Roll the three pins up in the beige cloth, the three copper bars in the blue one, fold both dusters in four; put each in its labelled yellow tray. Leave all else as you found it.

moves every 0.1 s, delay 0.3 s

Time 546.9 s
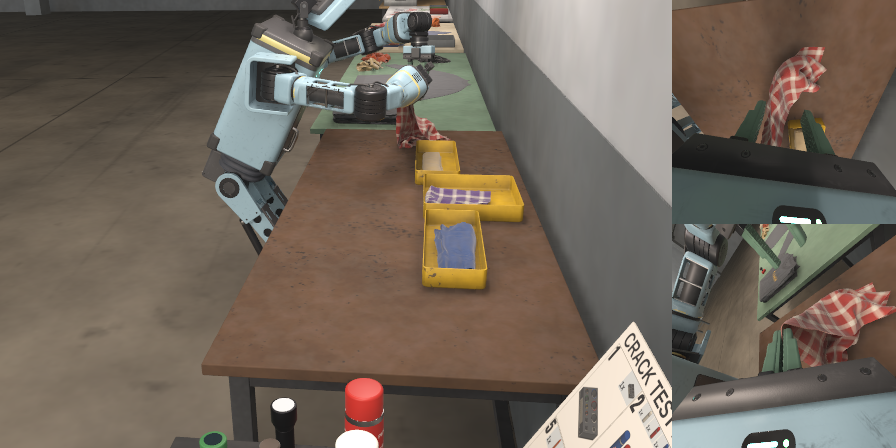C522 R557626881489541590587548489002e522610767 L573624916499599484591495460050e529594983

R492472480486501491500 L494497501486492503500
R492469479487502491500 L493499496487492503500
R492469478488501492500 L493501492487492502500
R493468477488501492500 L493503489487493502500
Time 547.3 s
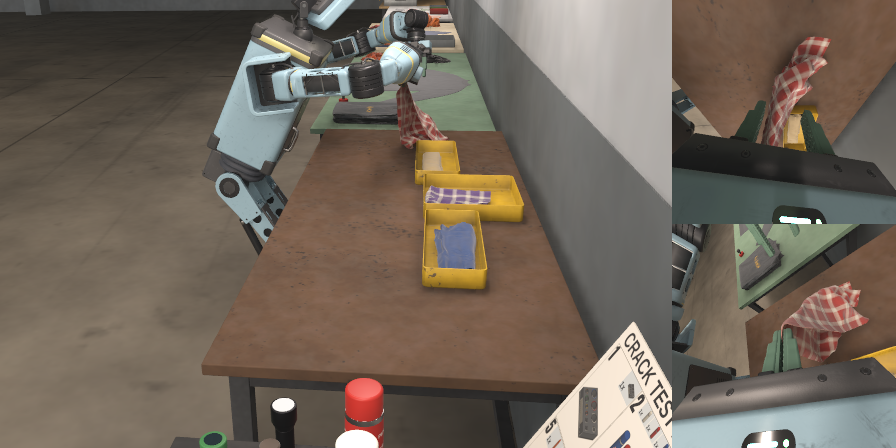C522 R554616874498559581592532479002e518592762 L572621921498593464595491471050e521598992

R493468476488501492500 L493504487487493503500
R493468476488501491500e481470496 L492504485487493503500
R494469475489501492500 L492506483488493502500e487505510
R494469473489502492500 L491506481488493502500
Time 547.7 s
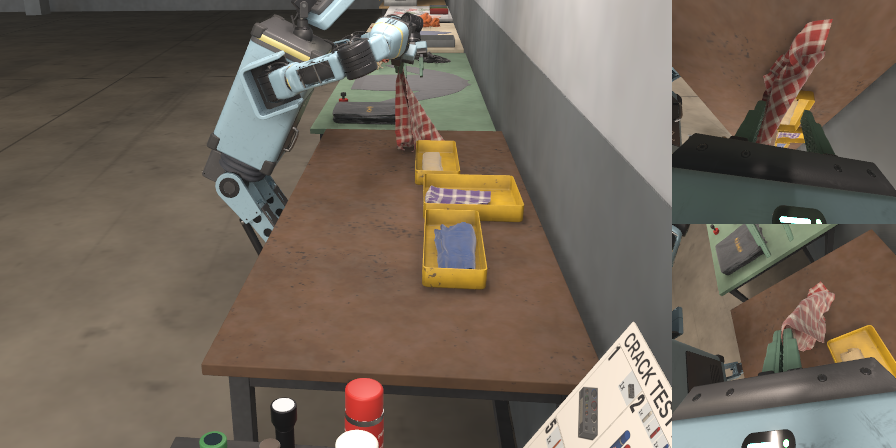C522 R551603864509572569595515472002e512577759 L569621918500584446598490485050e515602997

R495470471489502492500 L491506479488493502500
R495471470489501493500 L491508478489493502500
R495473470490501493500e488492495 L492508477489494502500
R496473469490501493500e490496494 L492508476489494502500
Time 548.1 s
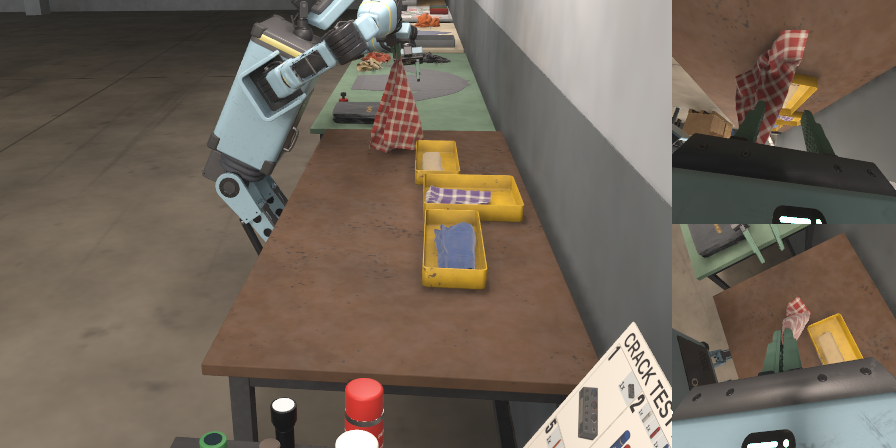C522 R548589853520581555595498469002e503566757 L565623910504573432600492497050e510604999

R497473468490501493500e493498495 L491508475489493502500
R496474469490501493500e493497496 L491508475490494502500
R497480475492501495500e493497497 L493506480491495501500
R498485482494501496500e496498499 L495505486493496501500
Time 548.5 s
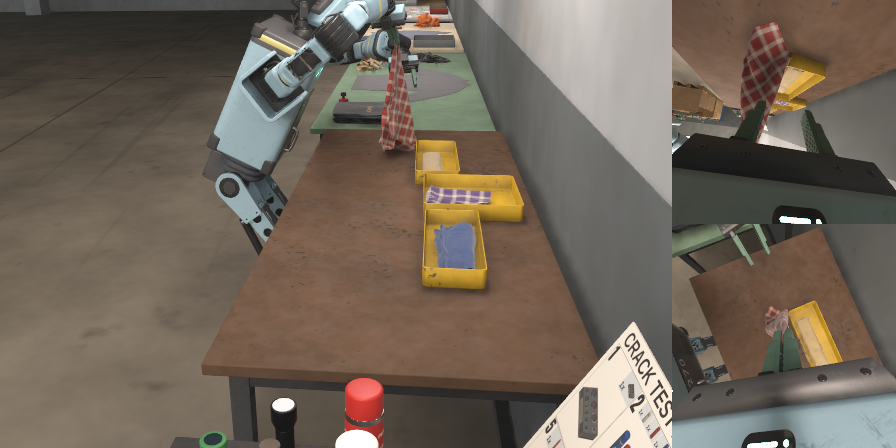C522 R546577839530586542594483469002e497562754 L561627900509561421600496508050e508608999

R499492490 L497502493
L499500498
hold
R500500501
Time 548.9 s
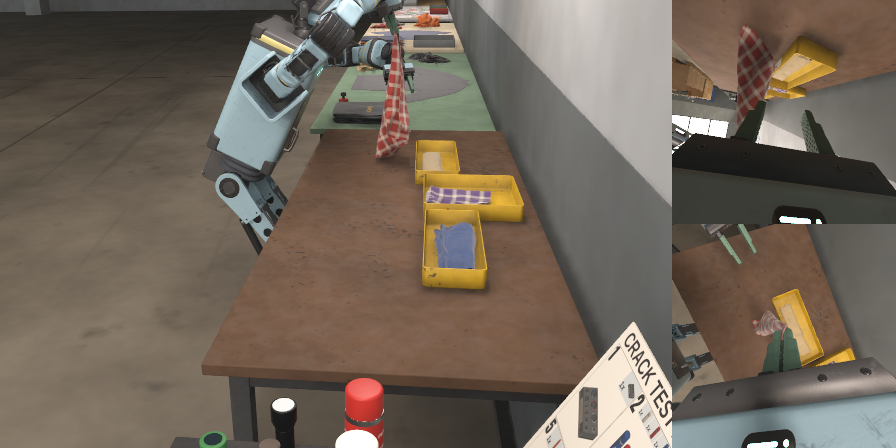C522 R544568828537587532591472470002e495561753 L558630892515550415599499517050e508611999

hold
hold
hold
hold
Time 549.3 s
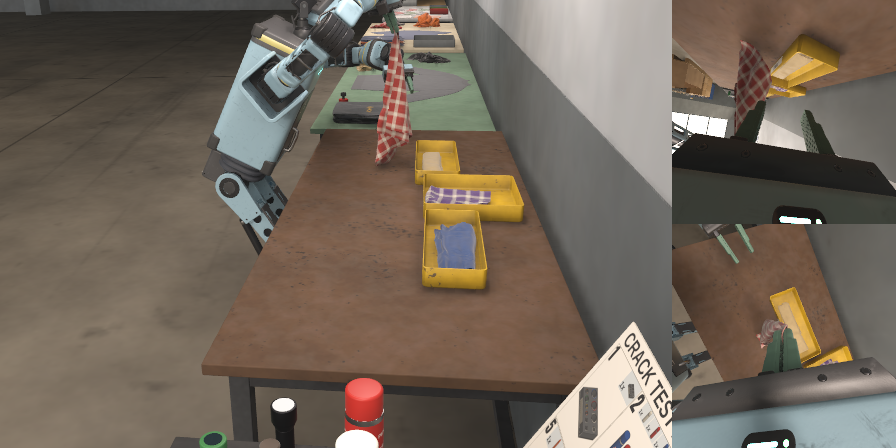C522 R544567827538587531591471470002e495561753 L558629891515550415599500517050e508611999

hold
hold
hold
hold
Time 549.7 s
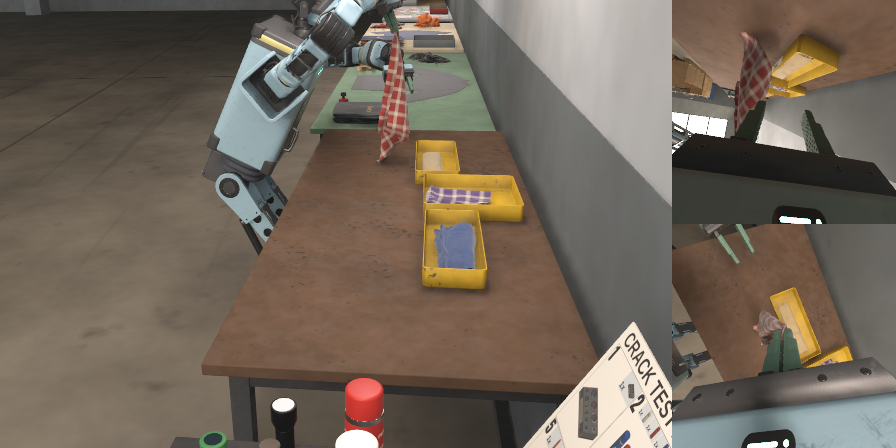C522 R544567828538587531591471470002e495561753 L558630891515550415599500517050e508611999

hold
hold
hold
hold
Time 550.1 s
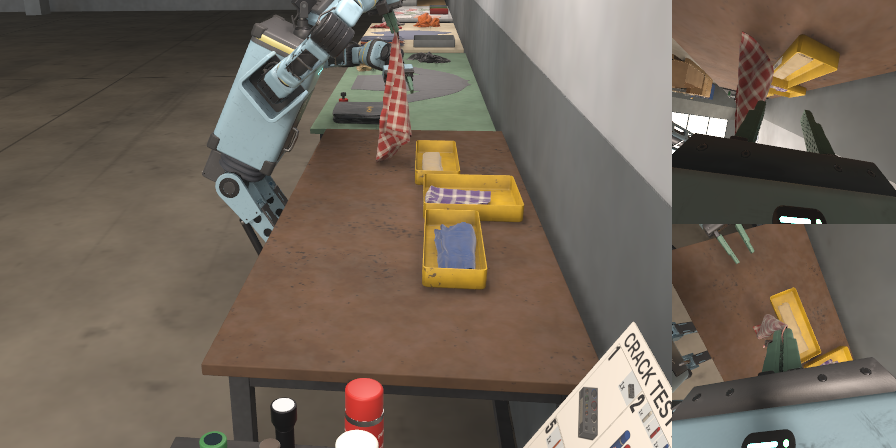C522 R544567828538587531591471470002e495561753 L558630891515550415599500517050e508611999

hold
hold
hold
hold
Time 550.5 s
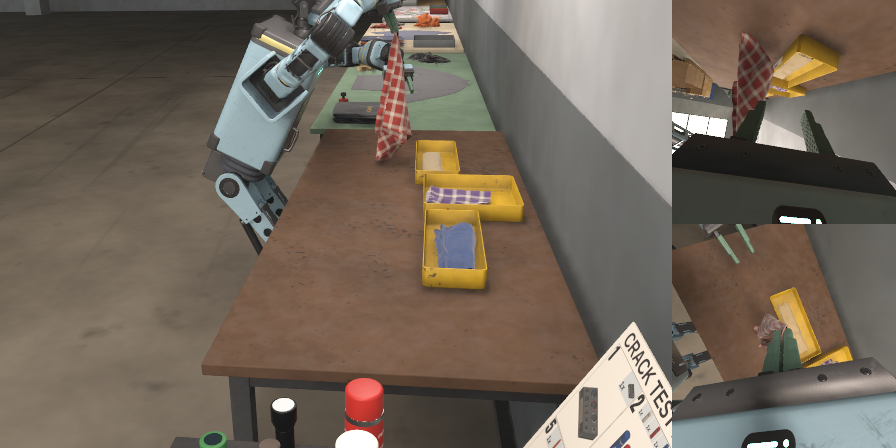C522 R544567828538587531591471470002e495561753 L558630891515550415599500517050e508611999

hold
hold
hold
B500498500
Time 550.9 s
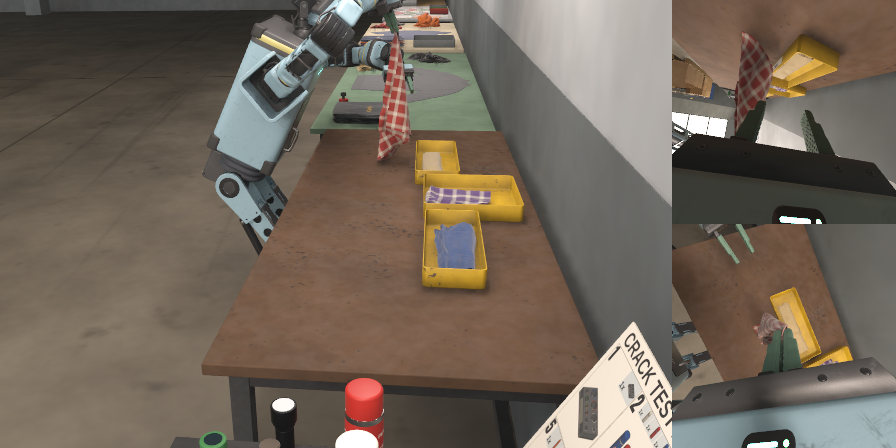C522 R544567828538587531591471470002e495561753 L558630891515550415599500517050e508611999

B499495500
B498493500
B498490500
R499499500 B497487500
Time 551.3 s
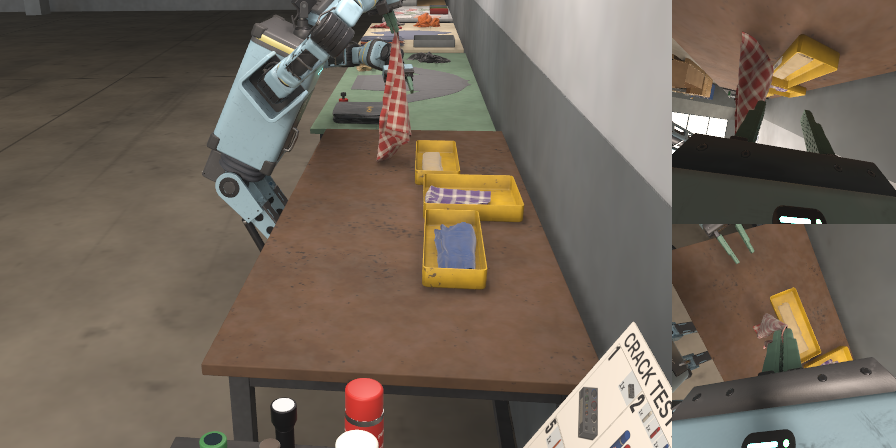C522 R544567828538587531591471470002e495561752 L558630891515550415599500517050e508611999

B497484500
B496482500
B496479500
B495477500
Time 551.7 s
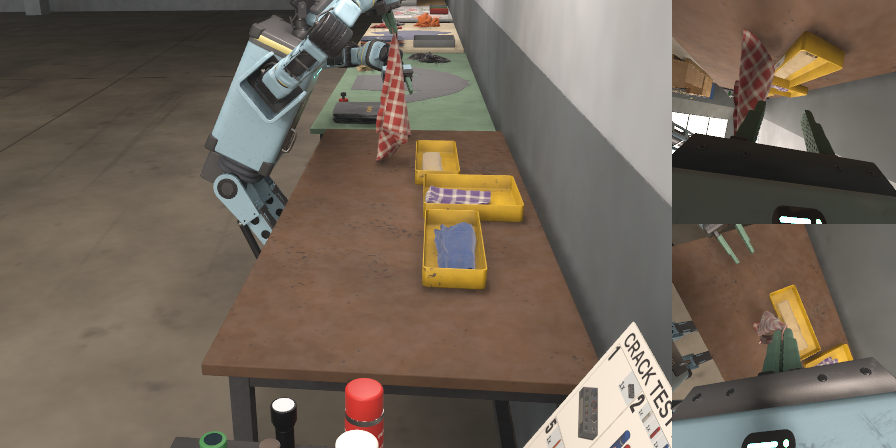C522 R543567824538587531591471470002e493561748 L557630887515550415599500517050e506611998

B494475500
B494472500
B494470500
B493468500
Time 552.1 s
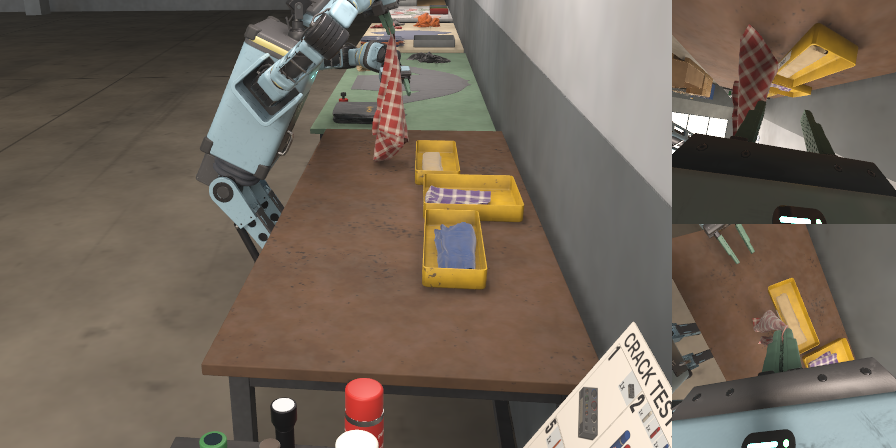C522 R540567815538587531591471470002e490561740 L554630878515550415599500517050e503611990

B493467500
B493466500
B493465500
B492463500
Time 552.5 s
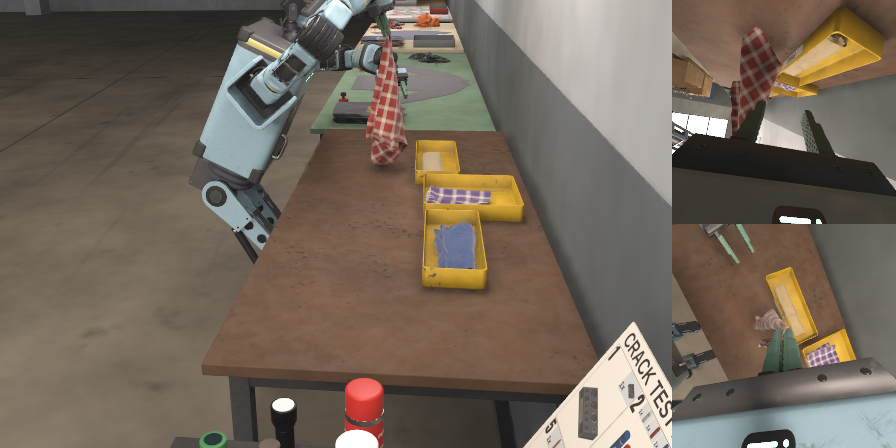C522 R536567802538587531591471470002e486561728 L550630866515550415599500517050e499611978

B492461501
B492461501
B491461500
B491460500
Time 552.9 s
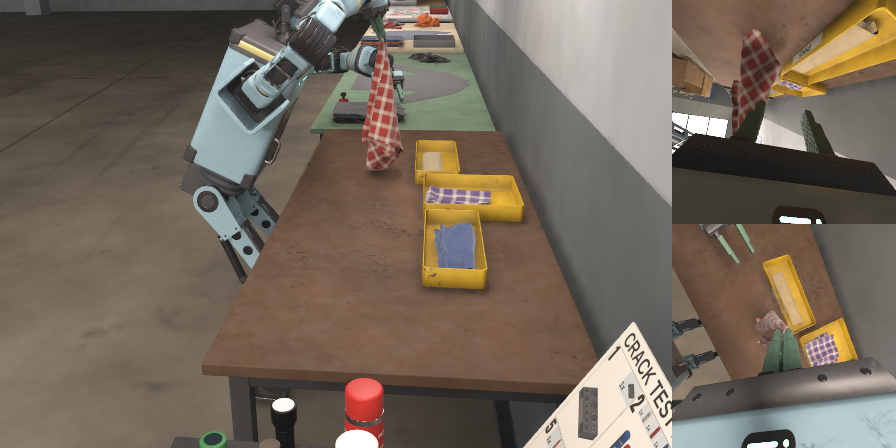C522 R531567788538587531591471470002e481561713 L545630851515550415599500517050e494611963

B492460500
B492460500
B491460500
B491460500
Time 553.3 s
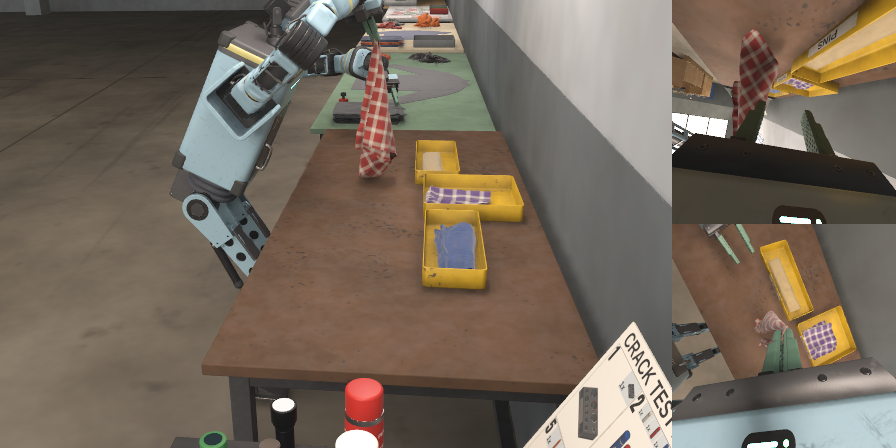C522 R525567771538587531591471471002e476561696 L539630835515550415599500517050e489611946

B492461500
B492462500
B492464500
B493465500
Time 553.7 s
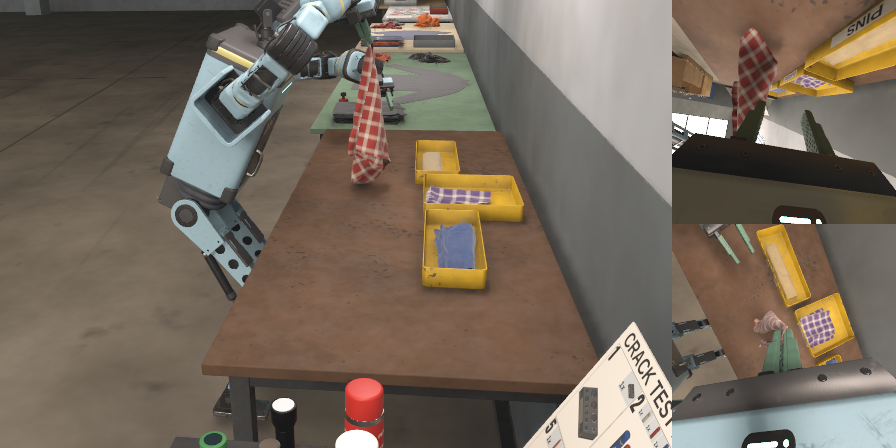C522 R520567754538587531591471471002e470561679 L534630818515550415599500517050e483611929

B493466500
B493467500
B493469500
B494471500
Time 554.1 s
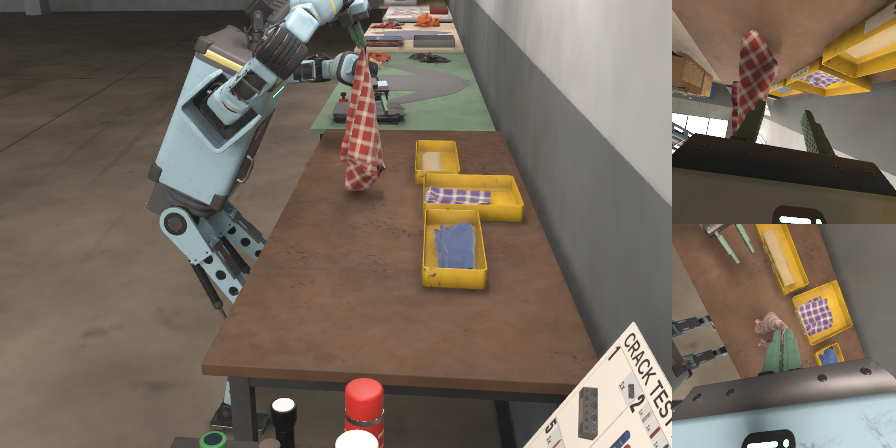C522 R515567739538587531591471471002e465561664 L529629802515550415599500517050e478611914

B494473500
B495475500
B495477500
B496479500
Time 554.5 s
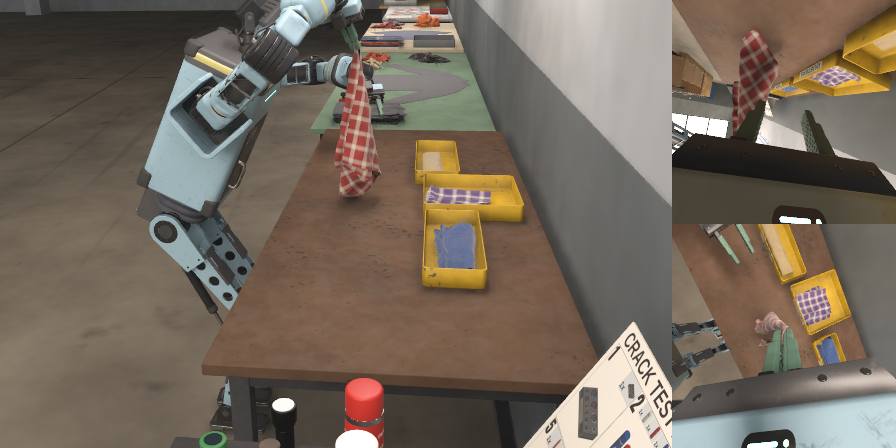C522 R510567725538587531591471471002e461561650 L524629789515550415599500517050e474611900

B496482500
B497485500
B497488500
B498491500
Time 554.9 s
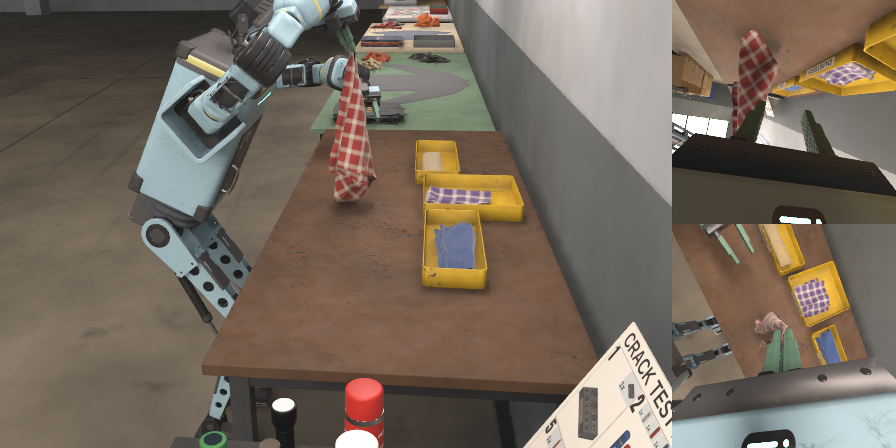C522 R507567715538587531591471471002e458561641 L521629779515550415599500517050e470611891

B499493500
hold
hold
hold
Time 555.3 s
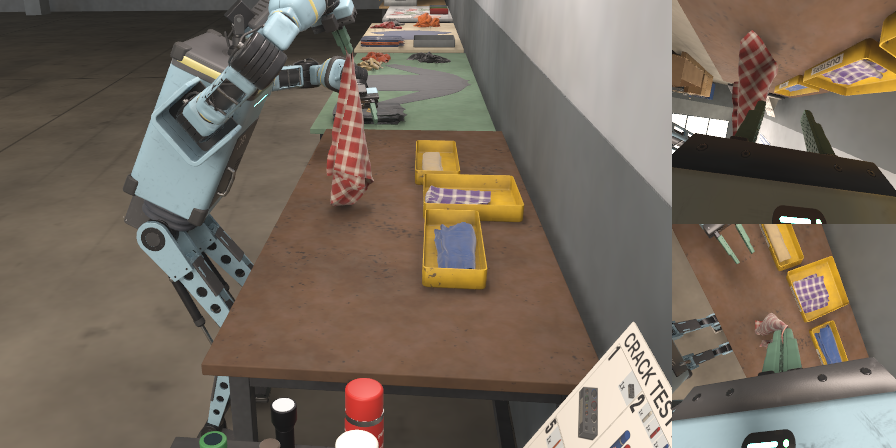C522 R505567710538587531591471471002e456561635 L519629774515550415599500517050e469611885

hold
hold
hold
hold
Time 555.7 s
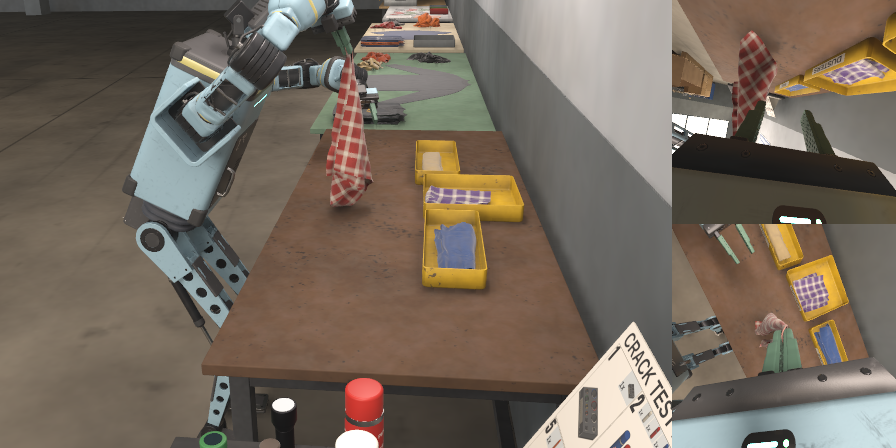C522 R505567710538587531591471471002e456561634 L519630773515550415599500517050e468611884

hold
hold
hold
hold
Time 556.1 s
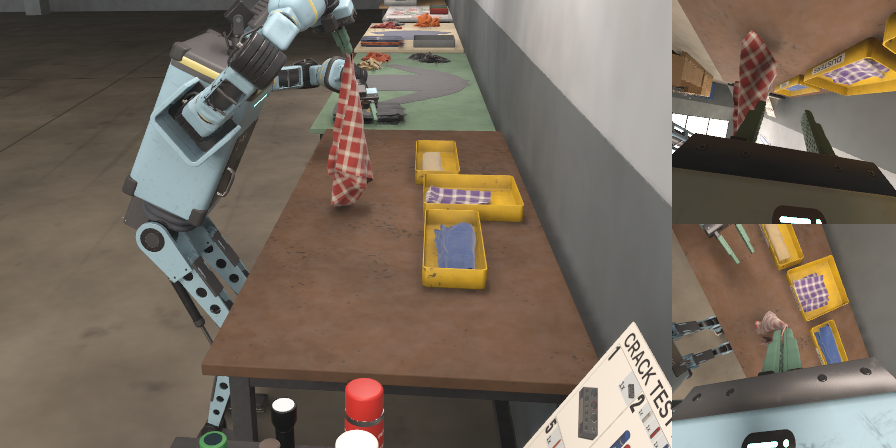C522 R505567709538587531591471471002e456561634 L519629773515550415599500517050e468611884

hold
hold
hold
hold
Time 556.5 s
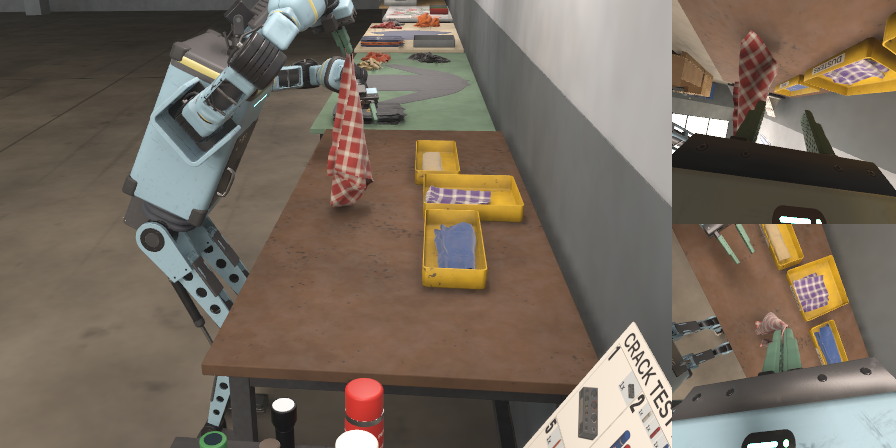C522 R505567709538587531591471471002e456561634 L519630773515550415599500517050e468611884

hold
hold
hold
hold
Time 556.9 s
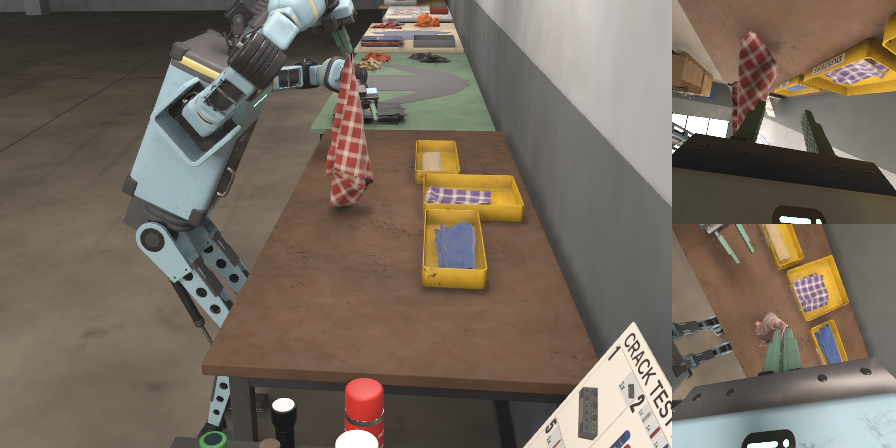C522 R505567709538587531591471471002e456561634 L519630773515550415599500517050e468611884

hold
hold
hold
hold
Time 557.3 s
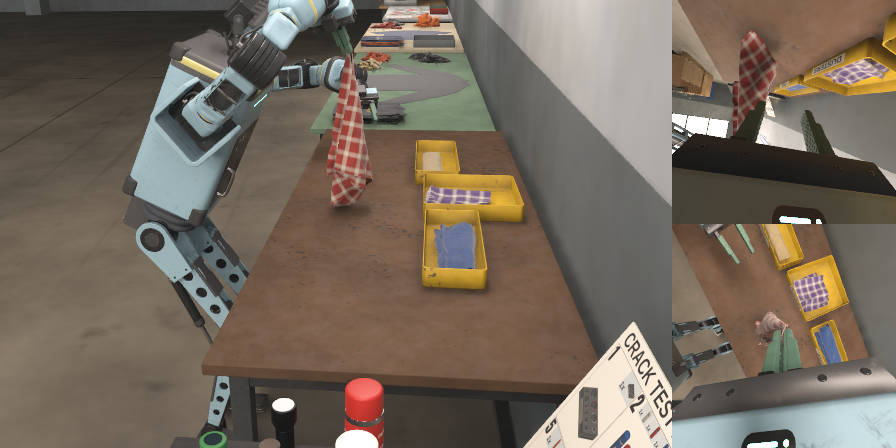C522 R505567709538587531591471471002e456561634 L519630773515550415599500517050e468611884

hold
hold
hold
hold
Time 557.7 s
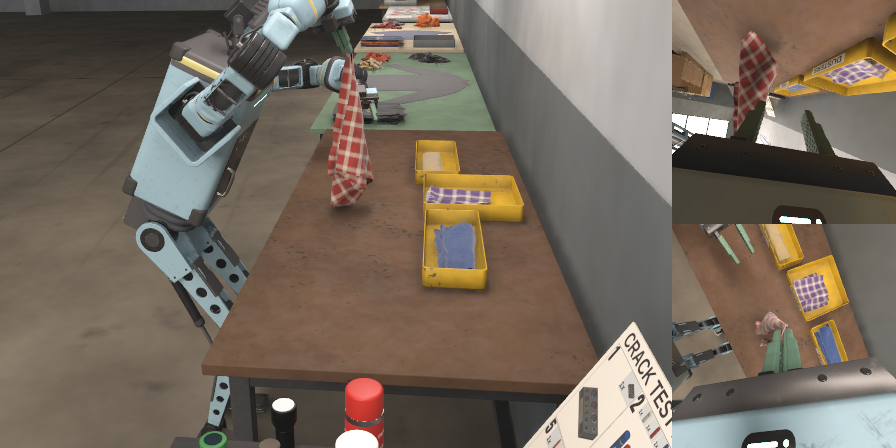C522 R505567709538587531591471471002e456561634 L519630773515550415599500517050e468611884

R501499499500502500500 L500500498500502496500
R502499498500504500500 L500499495501504492497
R503498496500506500500 L500499491501506488500
R504498495500507500500 L500499489501507485500
R504498494500508500500 L500499489502508484500
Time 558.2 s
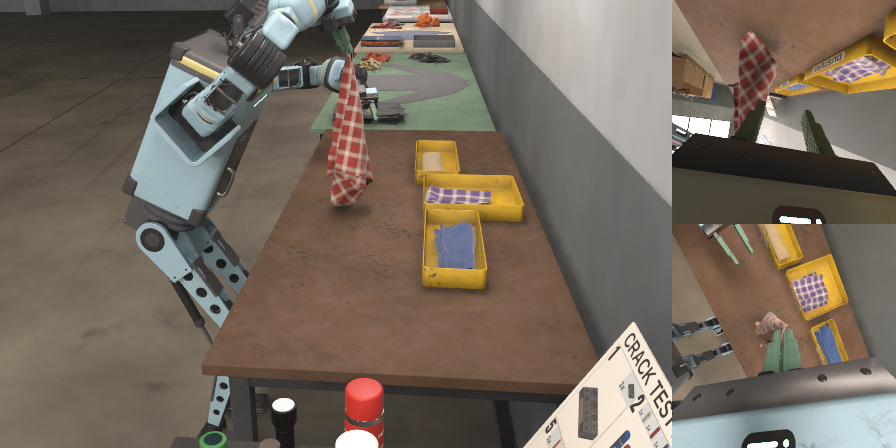C522 R505567709538587530590471469002e456561634 L519630772515550415599496515050e469611884

R504498494500509499500 L500498489502508484496
R504497494500509499500 L500499489502508483500
R504497495500509500500 L499499488501508483500
R504497495500508500500 L499499488501508483500
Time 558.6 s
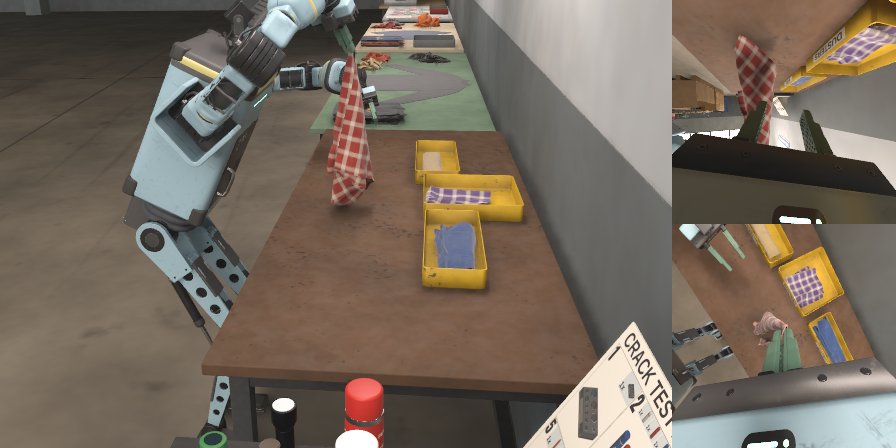C522 R507566707541587526587471459002e455560635 L519629768517548414596474504043e471612882

R504498494500508500500 L500499489501508484497
R504498494500509500500 L500499489502508484500
R504498495499509500500 L500499489502508483500
R504498495499508500500 L499499488502507483500e507499494
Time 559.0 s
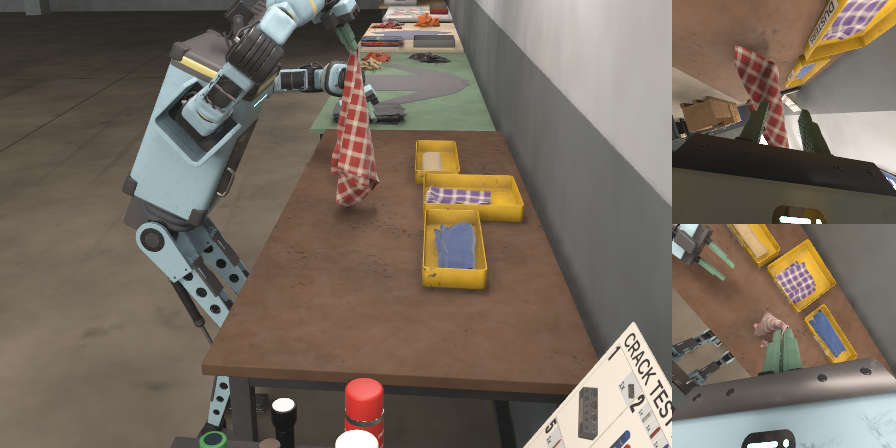C522 R509565705545587521581471448002e454558635 L519629763518546413586450492040e474614880

R504498495500508500500 L499499488502507483500e507497495
R504497494500509500500 L499499489502507483500e507500493
R504498494500509500500 L498500489502507483500
R504497495500508499500 L498500489502507483500
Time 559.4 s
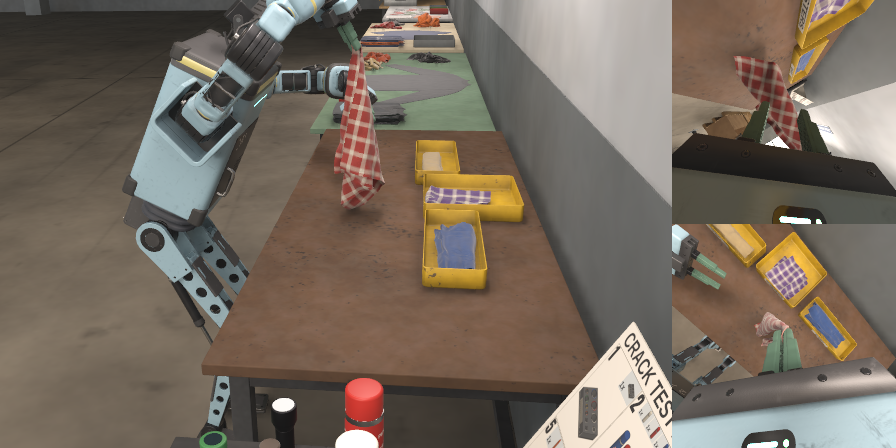C522 R511564702547587514573471439002e454557636 L519628758519543412570431481040e478615877

R504498495500508500500 L498501489502507483500
R504498494500509500500 L498500489502507483500
R504498494500509500500 L498500489502506483500
R504498495500508500500 L498500489503506483500
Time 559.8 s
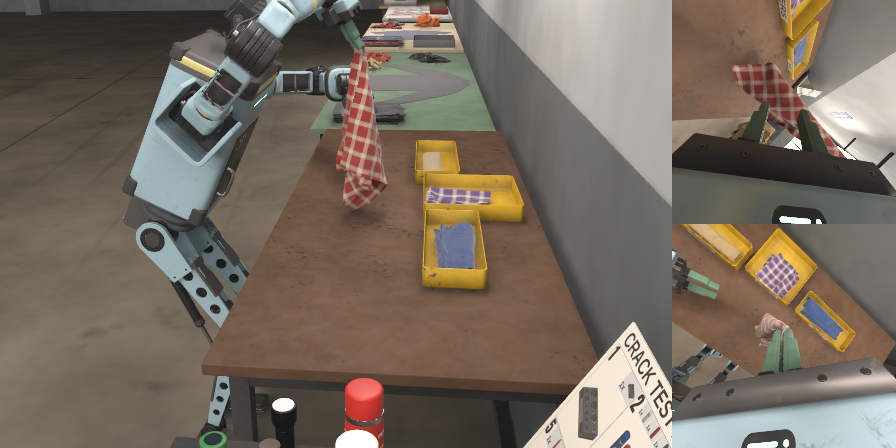C522 R512563700548587509565471430002e454555638 L518628753521541411547416472040e480615875

R504498495500508500500 L498501489503507483500
R504498494500509500500 L498501489502507483500
R504498494500509500500e497494504 L497501489502506483500e506499494
R504499495500508499500 L497501490503506483500
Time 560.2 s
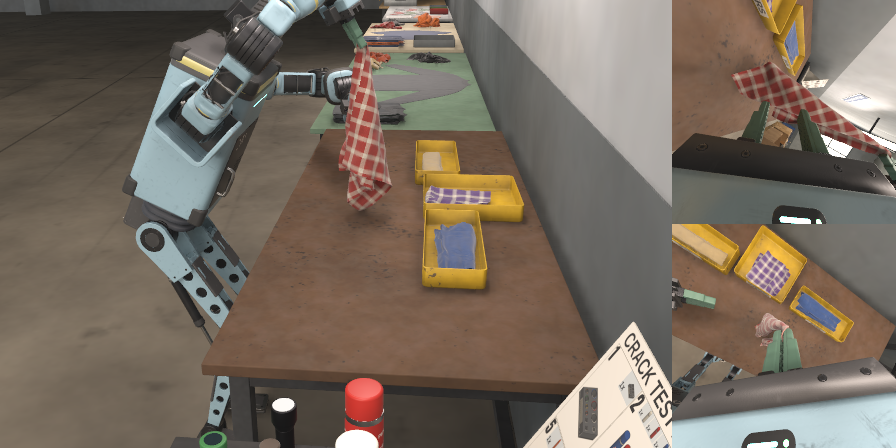C522 R514562698549587503556471422002e454554639 L517628748522539411521409465040e483617872

R503499495500508499500 L496501490503506483500
R504500494500508500500 L496501489503505483500
R504500494500509500500 L497502489503505483500
R504500495499509500500 L496502489503506483500
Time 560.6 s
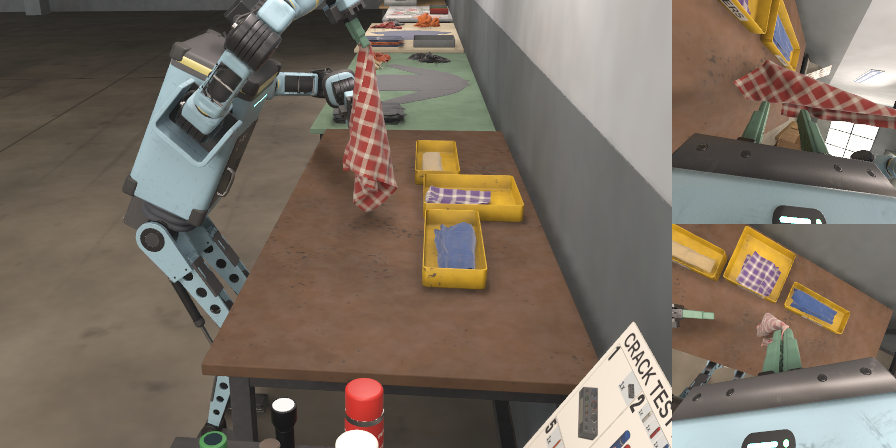C522 R516561695549587497545471416002e453552641 L516629743523537410493408461040e486617869

R504499495499508500500 L496502490503506483500
R504500495500508500500 L495502490503505482500
R504500494500509500500 L495502489503505482500
R504500494500509500500 L496502489503506483500
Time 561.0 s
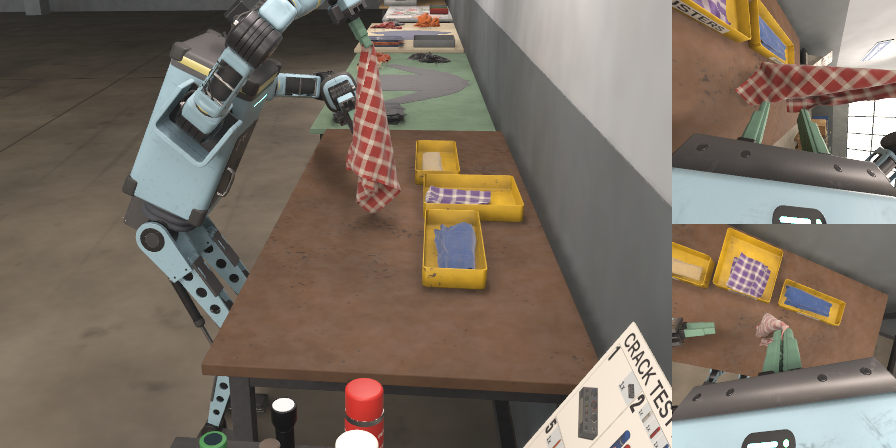C522 R517561693548587490534471411002e453551642 L514629738525534409466415459040e489618865

R504500495500508500500 L496502489503506483500
R504500495500508500500 L496502490503505482500e505501492
R504500494500509500500 L494503490503504482500e505502491
R504500494500509499500 L494503490504504483500e505503491
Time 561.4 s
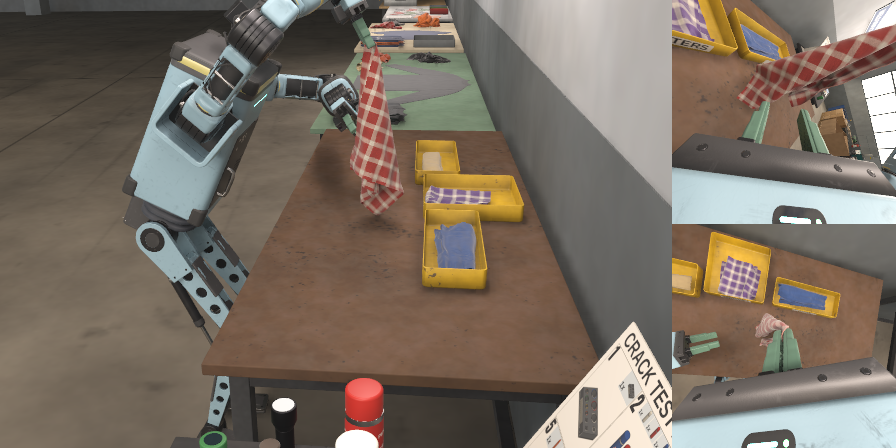C522 R519561690546587484522471407002e454550644 L512630734526532409442429459040e491620862

R504500495500508499500 L494504489504504483500e506503490
R504499495500508500500 L495503489504504482500e506503490
R504500494500509500500 L495503490504505482500
R504500495500509500500 L494503490503505483500
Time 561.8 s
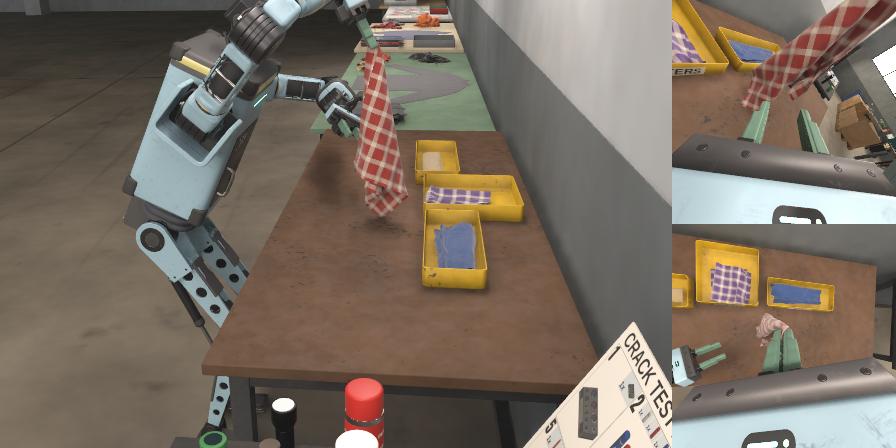C522 R521561688544587478510471405002e455549646 L510632729528529408423449461040e493621858

R504500495499508500500 L494503490503504483500
R504500495499508500500 L494503490504504483500
R503500494500508500500 L494503490504504483500
R503500495500507500500 L495502491503503486500
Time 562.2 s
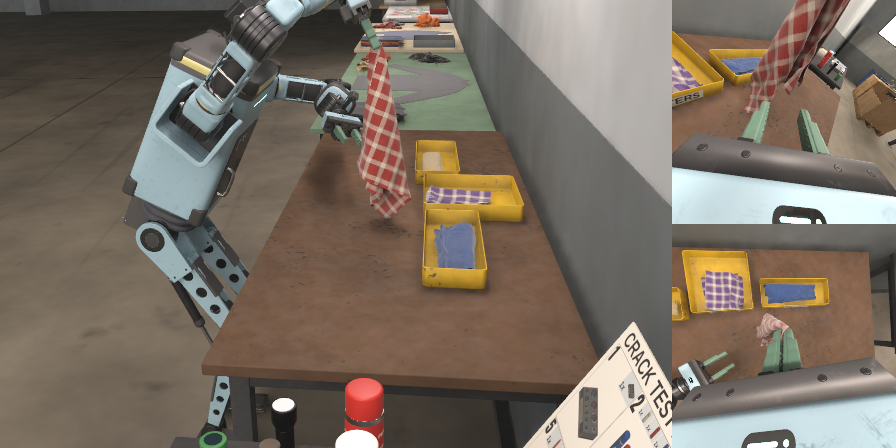C522 R523561686541587473498471404002e456548648 L507633725529527408410474465040e495623853

R502500497500505500500 L497502494502502490500
L498501497501502495500
hold
L500500501500500500500
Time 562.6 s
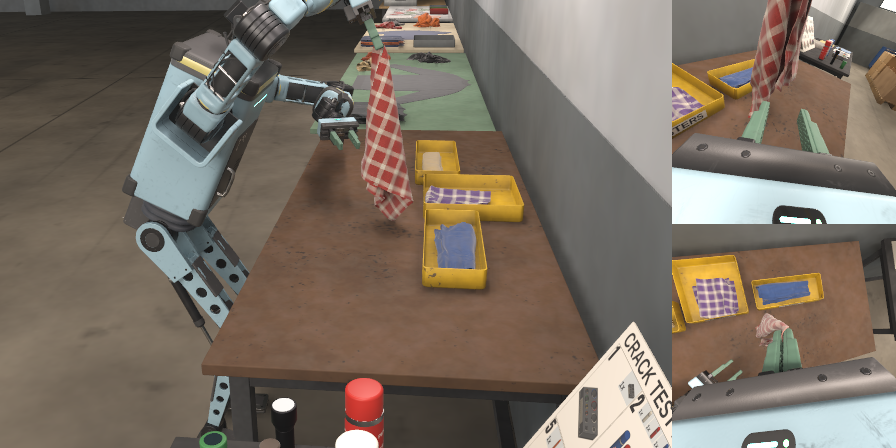C522 R524561684537587468488471405002e457548650 L505634721530525408405497469040e497624849

hold
L500500500
hold
hold
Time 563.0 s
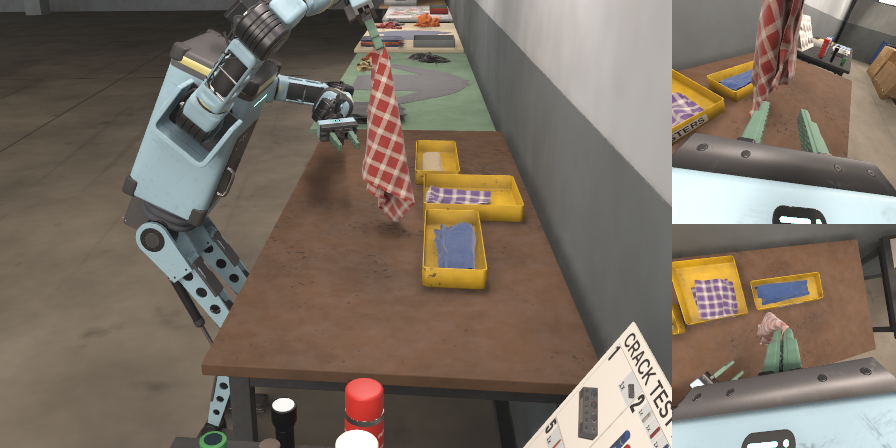C522 R524561684537587468487471405002e457547650 L505634720529524408405500470040e498624848

hold
hold
hold
hold
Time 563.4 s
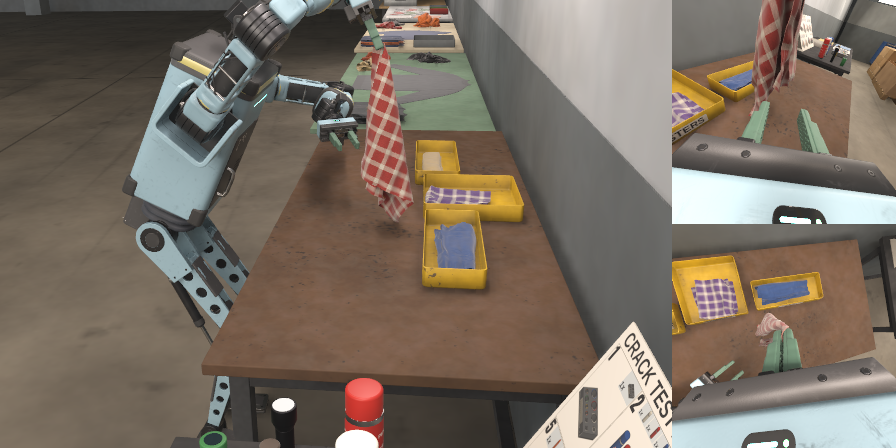C522 R524561684537587468487471405002e457547650 L505634720529524408405500470040e498624848

hold
hold
hold
hold
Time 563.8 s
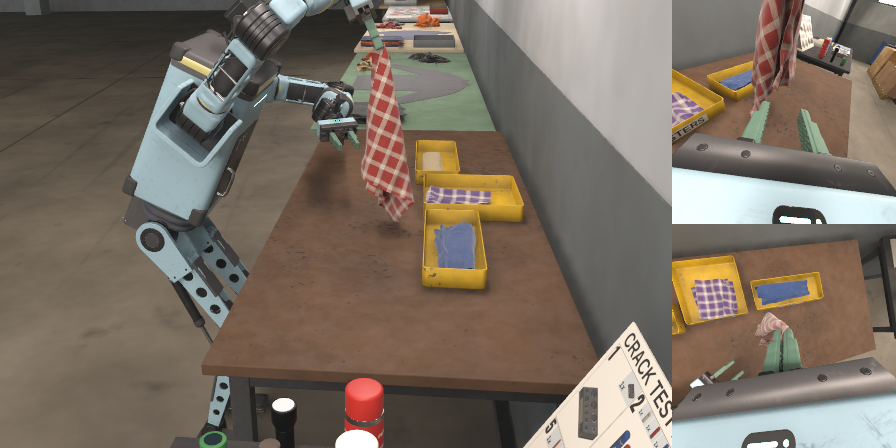C522 R524561684537587468487471405002e457547650 L505634720529524408405500470040e498624848

hold
hold
hold
hold
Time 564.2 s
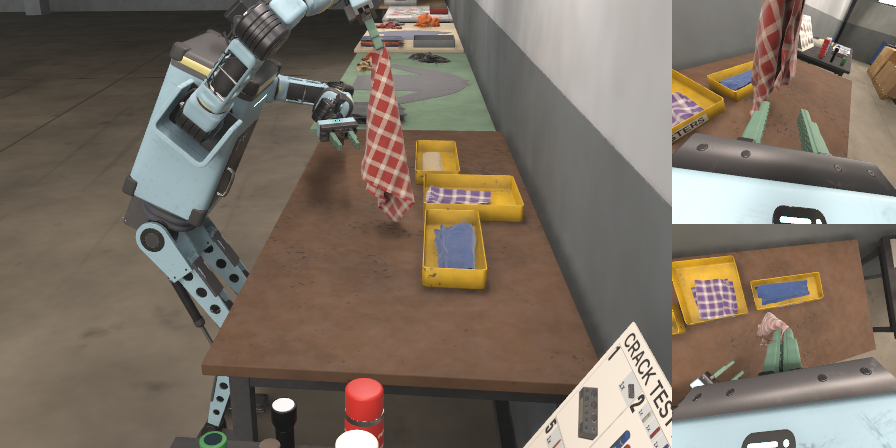C522 R524561684537587468487471405002e457547650 L505634720529524408405500470040e498624848

hold
hold
hold
hold
hold
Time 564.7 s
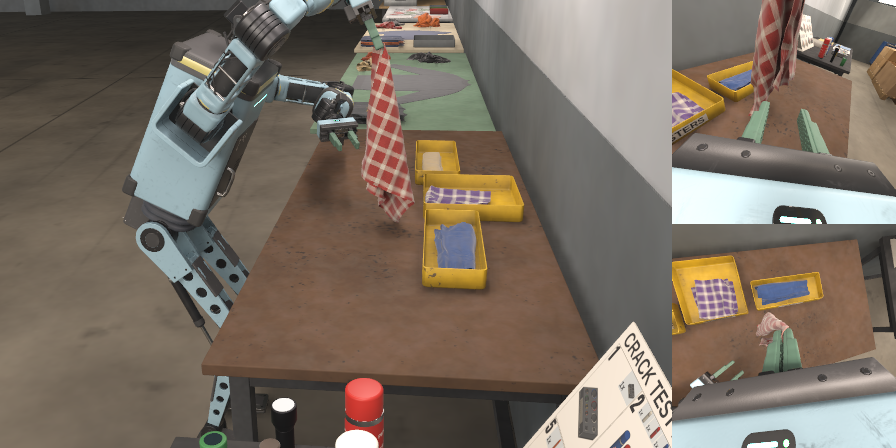C522 R524561684537587468487471405002e457547650 L505634720529524408405500470040e498624848

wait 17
L501502496500496500497
L502503490499492499500
L503505484498487499496
L505506481498483499494e502530461
L504507480498481499500e501529454
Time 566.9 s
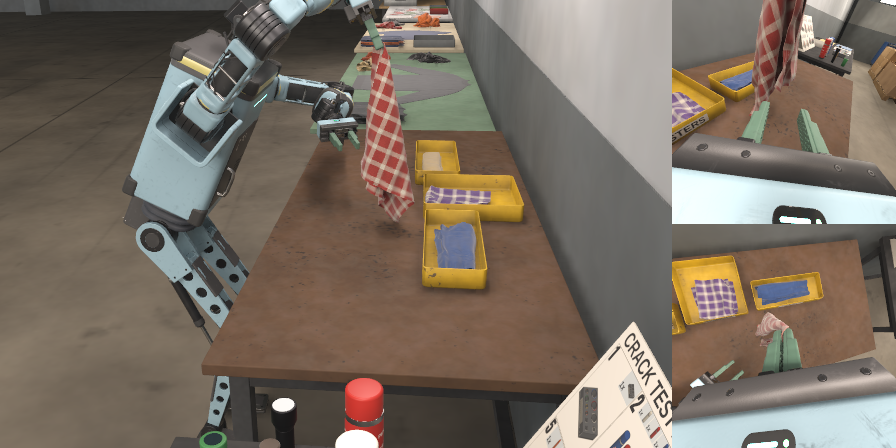C522 R524561684537587468487471405002e457547650 L505635720531524408405500468038e498625847

L504506480498481498497e498528451
L504507481498481499500e495527450
L503506482498481499500e492522451
L502506485498484499500e492516459
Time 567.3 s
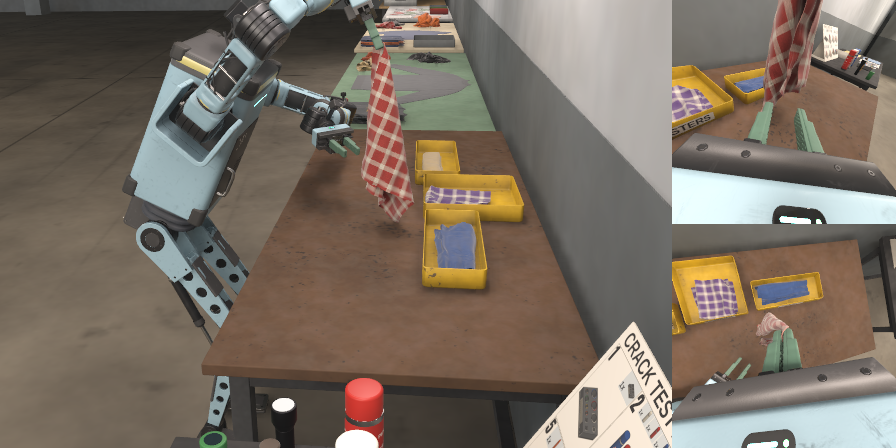C522 R524561684537587468487471405002e457547650 L507637712552521417415500447031e499637832

L501504489499489499500
L501503494500494499500
L500500498500498500497
hold
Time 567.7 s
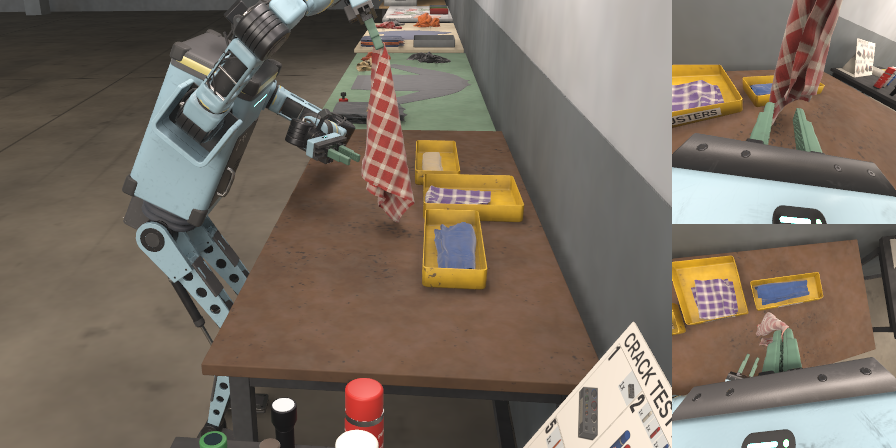C522 R524561684537587468487471405002e457547650 L508639704572518433432500427028e496647812

hold
hold
hold
hold
